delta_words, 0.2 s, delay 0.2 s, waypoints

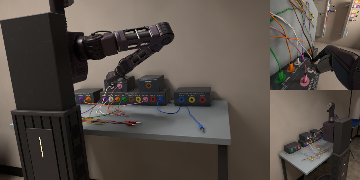R -148 215 1320, 0 62 78, -100 -1 1, 1, tips 14 31 104, 13 51 106, 6 38 52, -9 36 47, -18 35 43. Base. Camera 363, -2 19 98, 100 8 0

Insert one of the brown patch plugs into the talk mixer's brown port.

R right 60 down 60 cw 15 tipright 1 open 1t500508497i501491497m500500501r500499501l500500500 B500500500
